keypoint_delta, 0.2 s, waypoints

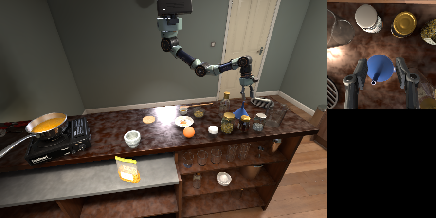R 542 533 988, 16 95 -29, -97 10 -21, 48. Base. Camera 1786, -3 52 85, 100 5 0

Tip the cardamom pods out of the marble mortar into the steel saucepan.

R500500500 B503449500
